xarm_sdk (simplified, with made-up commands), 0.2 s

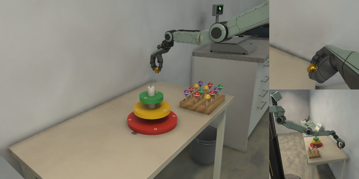R 911 45 133, 0 0 -100, 100 -3 0, 25, tips 19 33 148, 31 78 150, 8 77 149, -13 52 67. Camera -224 1068 547, 76 -55 -35, -60 -80 -6
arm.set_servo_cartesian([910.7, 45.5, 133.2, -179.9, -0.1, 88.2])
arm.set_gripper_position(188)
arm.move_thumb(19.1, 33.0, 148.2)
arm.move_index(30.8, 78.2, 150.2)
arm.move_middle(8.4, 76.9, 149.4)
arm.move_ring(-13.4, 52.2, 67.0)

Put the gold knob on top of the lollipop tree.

arm.set_servo_cartesian([909.8, 45.7, 151.1, -179.8, -0.1, 88.2])
arm.set_gripper_position(79)
arm.move_thumb(20.9, 50.1, 143.6)
arm.move_index(29.1, 67.4, 147.2)
arm.move_middle(8.0, 70.1, 146.3)
arm.move_ring(-13.4, 52.3, 67.1)
